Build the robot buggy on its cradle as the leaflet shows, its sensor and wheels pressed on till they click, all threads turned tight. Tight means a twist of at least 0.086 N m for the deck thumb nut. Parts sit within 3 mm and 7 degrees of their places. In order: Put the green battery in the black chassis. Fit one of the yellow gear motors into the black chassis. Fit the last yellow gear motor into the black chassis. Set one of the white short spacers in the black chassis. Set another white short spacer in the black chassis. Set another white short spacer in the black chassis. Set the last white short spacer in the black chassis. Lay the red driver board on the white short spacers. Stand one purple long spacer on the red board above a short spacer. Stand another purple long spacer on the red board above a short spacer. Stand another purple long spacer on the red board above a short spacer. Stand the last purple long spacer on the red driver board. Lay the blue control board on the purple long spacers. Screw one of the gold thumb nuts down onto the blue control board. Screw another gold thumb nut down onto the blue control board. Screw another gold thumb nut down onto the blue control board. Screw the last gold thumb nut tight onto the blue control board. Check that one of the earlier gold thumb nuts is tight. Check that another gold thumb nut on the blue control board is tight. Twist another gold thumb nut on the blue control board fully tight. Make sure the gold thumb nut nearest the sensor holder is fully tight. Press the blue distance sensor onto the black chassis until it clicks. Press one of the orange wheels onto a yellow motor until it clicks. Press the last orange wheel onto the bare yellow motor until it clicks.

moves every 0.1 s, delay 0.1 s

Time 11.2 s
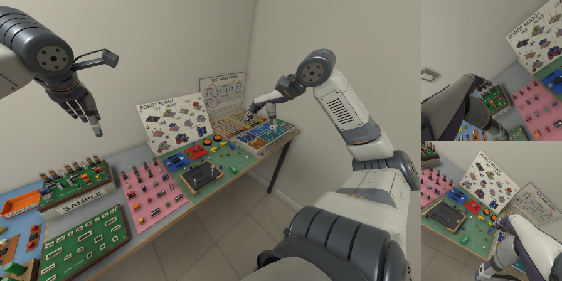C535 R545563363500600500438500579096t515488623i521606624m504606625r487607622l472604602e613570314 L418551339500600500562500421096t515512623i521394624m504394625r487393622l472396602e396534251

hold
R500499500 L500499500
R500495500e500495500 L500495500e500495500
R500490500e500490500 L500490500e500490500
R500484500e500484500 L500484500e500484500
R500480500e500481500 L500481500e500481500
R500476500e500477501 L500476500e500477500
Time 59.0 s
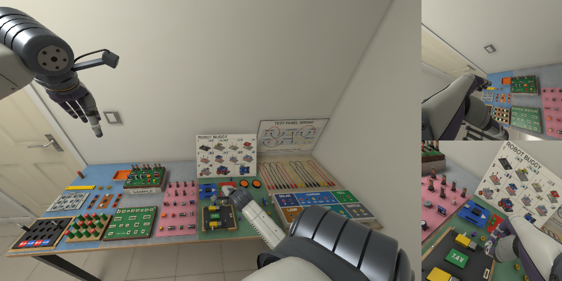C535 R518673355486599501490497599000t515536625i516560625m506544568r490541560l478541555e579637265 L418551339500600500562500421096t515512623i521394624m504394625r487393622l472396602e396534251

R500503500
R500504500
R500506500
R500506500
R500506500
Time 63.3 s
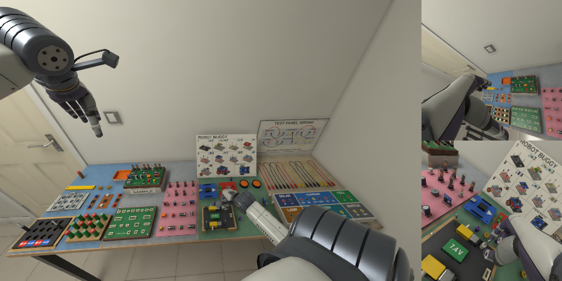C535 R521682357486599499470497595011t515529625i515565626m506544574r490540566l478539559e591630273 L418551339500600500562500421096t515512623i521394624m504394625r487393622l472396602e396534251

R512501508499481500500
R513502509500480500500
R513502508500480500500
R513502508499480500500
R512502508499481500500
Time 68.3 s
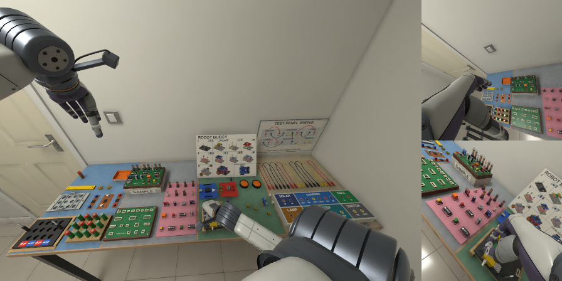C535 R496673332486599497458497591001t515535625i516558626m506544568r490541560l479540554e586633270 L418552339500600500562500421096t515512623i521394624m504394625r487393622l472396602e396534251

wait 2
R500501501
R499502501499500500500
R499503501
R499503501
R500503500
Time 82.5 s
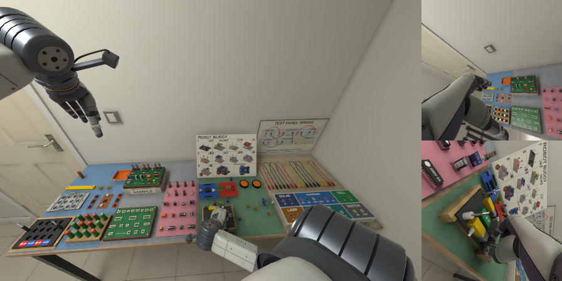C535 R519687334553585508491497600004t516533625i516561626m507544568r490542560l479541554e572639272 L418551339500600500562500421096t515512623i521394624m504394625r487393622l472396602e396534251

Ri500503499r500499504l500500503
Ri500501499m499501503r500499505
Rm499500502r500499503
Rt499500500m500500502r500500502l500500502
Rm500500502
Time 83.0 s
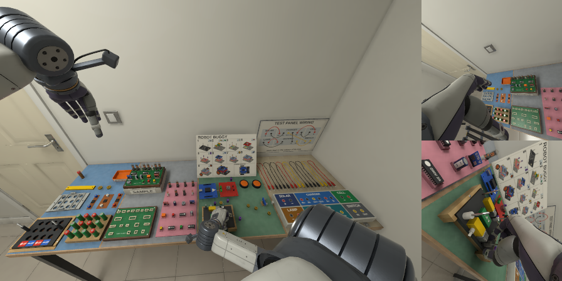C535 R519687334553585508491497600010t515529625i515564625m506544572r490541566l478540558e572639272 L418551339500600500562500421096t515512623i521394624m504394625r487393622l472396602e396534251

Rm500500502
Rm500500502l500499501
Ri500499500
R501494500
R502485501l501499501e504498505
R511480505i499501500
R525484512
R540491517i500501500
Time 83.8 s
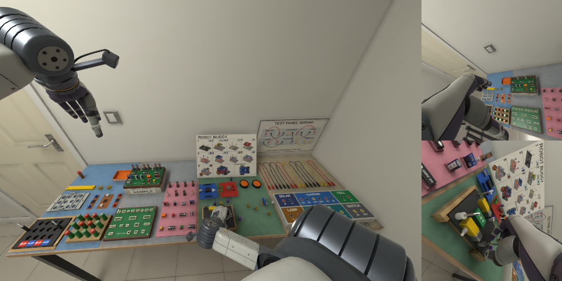C535 R522681335552585508491497600010t515529625i515564625m506544574r490541566l479539560e577637274 L418551339500600500562500421096t515512623i521394624m504394625r487393622l472396602e396534251

R547499521
R550503523499500500500e538478506
R550504523e536476507
R551504523e535475505
R551505523e532475504
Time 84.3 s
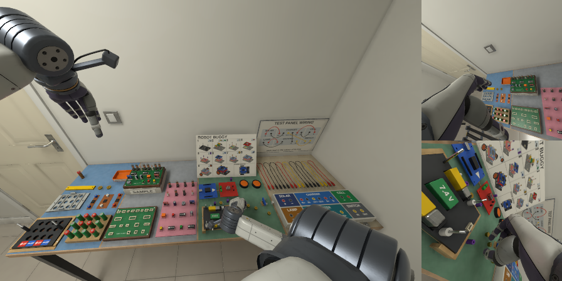C535 R546681346553585507491498600010t515529625i515565625m506544574r490541566l479539560e595626277 L418551339500600500562500421096t515512623i521394624m504394625r487393622l472396602e396534251

R551504523500500500500e529475504
R551504523499500500500e525475504
R550504522e523475504
R550504522e520476505
R550505522e517478505
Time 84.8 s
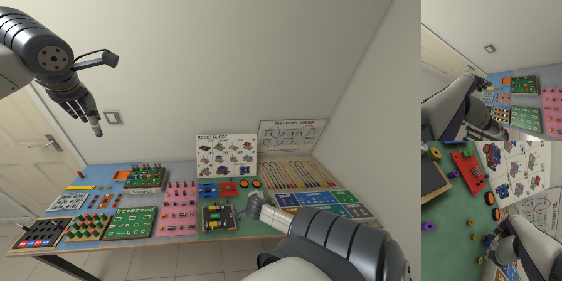C535 R572683359553585505491499600010t515529625i515565625m506544574r490541566l479539560e609613279 L418551339500600500562500421096t515512623i521394624m504394625r487393622l472396602e396534251

R548506522
R540508518499500500500
R528510512
R514509506
hold
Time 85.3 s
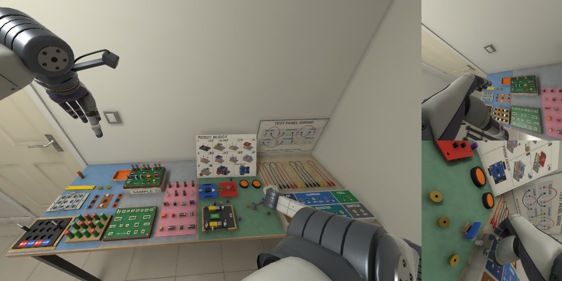C535 R591687368553585504491500600010t515529625i515565625m506544574r490541566l479539560e612608281 L418551339500600500562500421096t515512623i521394624m504394625r487393622l472396602e396534251

R501501501
Rt499500499
hold
hold
Rt499500500
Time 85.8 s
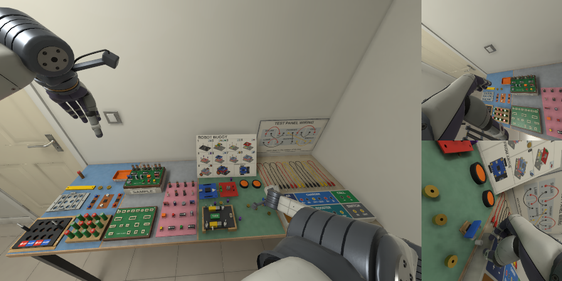C535 R592688368553585505491500600011t516529624i515565625m506544574r490541566l479539560e612608281 L418551339500600500562500421096t515512623i521394624m504394625r487393622l472396602e396534251

R500503500
R500509501
R500514501
R500515501
R500513500t499504500i500496500
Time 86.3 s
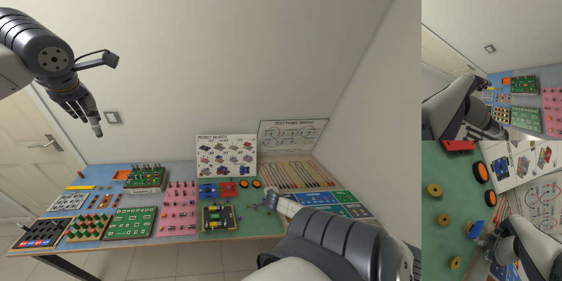C535 R592692369553585505491500600011t515529624i515565625m506544574r490541566l479539560e610611281 L418551339500600500562500421096t515512623i521394624m504394625r487393622l472396602e396534251

R500508500
R500504500t500504500i500496500
R500501500501500500500t500504500i501495500
Rt500504500
Rt499504500i500495500
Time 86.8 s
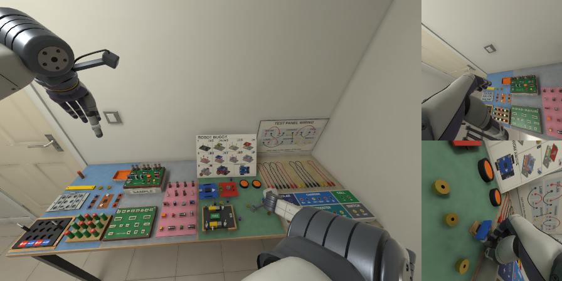C535 R592695369553585505491500600003t516534624i516559626m506544574r490541566l479539560e609612281 L418551339500600500562500421096t515512623i521394624m504394625r487393622l472396602e396534251

Rt500503499i500497499l500500499
Rt500504498i500495498m500499497r500500498l500500498
Rt500507498i501494498m500500497r500500497l500500497
R500498500m500500497
R499486500t500506499m500500497r500500497l501501498e507491503
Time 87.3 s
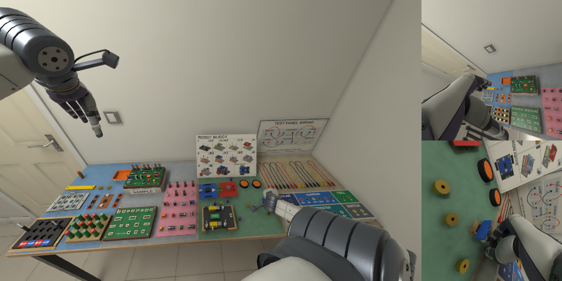C535 R592695368553585505491499600001t515535624i516558625m506544571r490540563l479539557e609612281 L418551339500600500562500421096t515512623i521394624m504394625r487393622l472396602e396534251

R495473500e511485504
R484466498r500501498l500501498e509487504
R471466495e503495504
R458475494e494506507
R449483493e484517509
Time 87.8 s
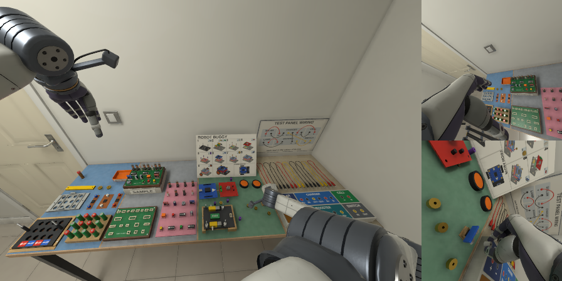C535 R583680367553585506491499600001t515535625i516558626m507544569r490541561l479540555e611608283 L418551339500600500562500421096t515512623i521394624m504394625r487393622l472396602e396534251

R446491493e478524510
R445492493501500500500e474526510
R446492492e471526510
R446492492e468526510
R445492492e464527511
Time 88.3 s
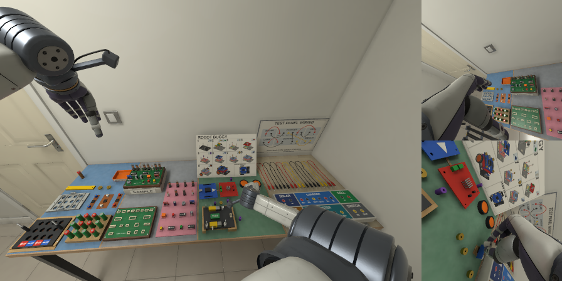C535 R556675363553585506491498600001t515535625i516558626m507544569r490541561l479540555e598622288 L418551339500600500562500421096t515512623i521394624m504394625r487393622l472396602e396534251

R446492493e462525511
R445492492501500500500e459524510
R445492492e456522510
R445492492e454519510
R446492492t502506499m500500499e453516510
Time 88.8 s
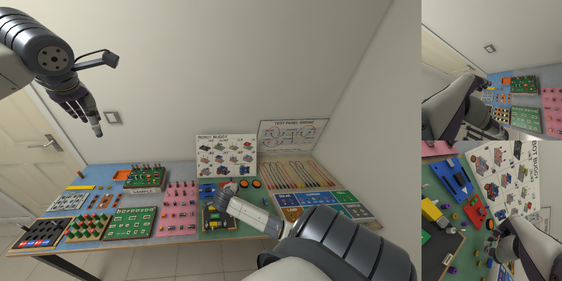C535 R528671358553585507491497600001t515535625i516558626m507544569r490541561l479540555e576633293 L418551339500600500562500421096t515512623i521394624m504394625r487393622l472396602e396534251

R445492492e452513509
R447493493
R449497493501500501500
R453502493
R468510495
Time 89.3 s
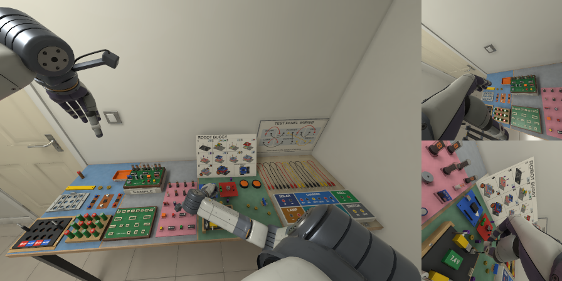C535 R501668354552585508491496600001t516535625i516558626m507544568r490541561l479540555e552639295 L418552339500600500562500421096t515512623i521394624m504394625r487393622l472396602e396534251

R483514497500500500500
R494511499
hold
hold
hold
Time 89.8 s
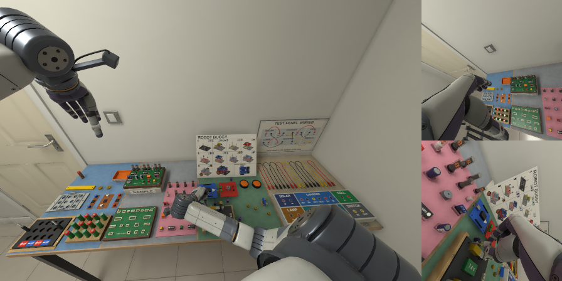C535 R493672353552585508491496600001t516535625i516558626m507544568r490541561l479540555e548639294 L418551339500600500562500421096t515512623i521394624m504394625r487393622l472396602e396534251

hold
R501500501
R502501501
R502501501
R501502501500500499500
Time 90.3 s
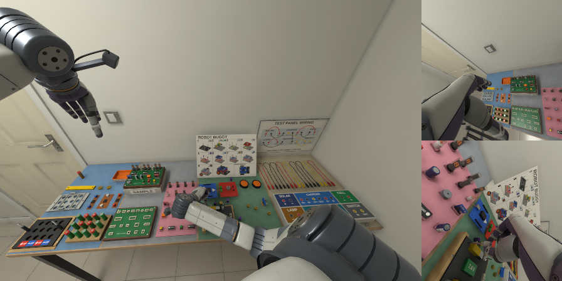C535 R494673353552585508491496600001t516535625i516558626m507544568r490541561l479540555e548639295 L418551339500600500562500421096t515512623i521394624m504394625r487393622l472396602e396534251

R500502501
R499503500
R500503500
R500503500
R500504500
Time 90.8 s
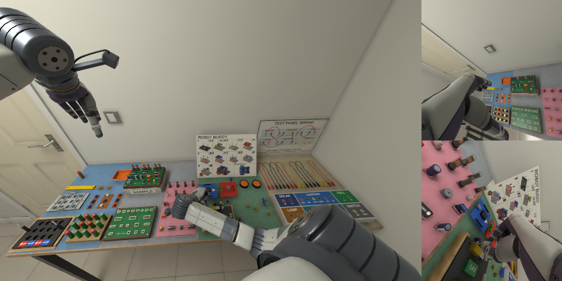C535 R494674353553584508491496600001t516535625i516558626m507544568r490541561l479540555e548639294 L418551339500600500562500421096t515512623i521394624m504394625r487393622l472396602e396534251

R500505500
R500506500
R500506500
R500506499
R500506500
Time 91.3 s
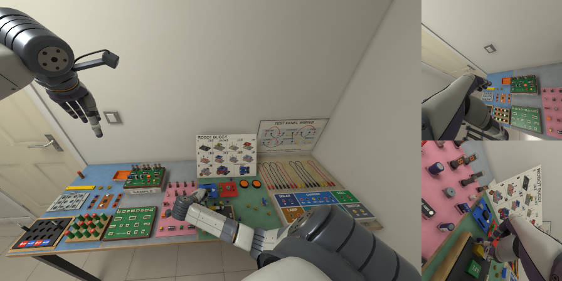C535 R494677353553584508491496600001t516535625i516558626m507544568r490541561l479540555e548639294 L418551339500600500562500421096t515512623i521394624m504394625r487393622l472396602e396534251

R500506500
R500506500t500506498i501495499
R500506500
R500506500
R500506500
